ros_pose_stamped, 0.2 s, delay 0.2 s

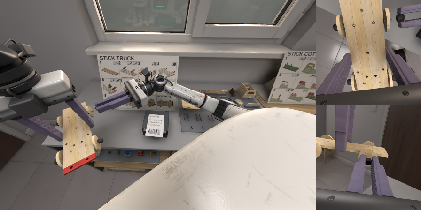R 462 -1 202, 3 100 -2, 100 -3 1, 13. L 399 80 216, 0 -1 -100, -3 -100 1, 72. Base. Head -33 49. Camera 136 -43 499, 55 -36 -75, -55 -84 0
right_pose: {position: {x: 0.4621, y: -0.0012, z: 0.2021}, orientation: {x: -0.510, y: -0.501, z: -0.504, w: 0.485}}
right_gripper: {position: 0.0129}
left_pose: {position: {x: 0.3988, y: 0.0798, z: 0.2157}, orientation: {x: 1.000, y: -0.013, z: -0.001, w: 0.004}}
left_gripper: {position: 0.0716}
base: {forward: 0.0000, left: 0.0000, turn_left: 0.000}
head: {pan: -0.578, tilt: 0.850}

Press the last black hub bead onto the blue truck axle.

right_pose: {position: {x: 0.4613, y: 0.0050, z: 0.2021}, orientation: {x: -0.512, y: -0.500, z: -0.504, w: 0.484}}
right_gripper: {position: 0.0000}
left_pose: {position: {x: 0.3988, y: 0.0798, z: 0.2164}, orientation: {x: 1.000, y: -0.013, z: -0.001, w: 0.005}}
left_gripper: {position: 0.0616}
base: {forward: 0.0000, left: -0.0001, turn_left: 0.000}
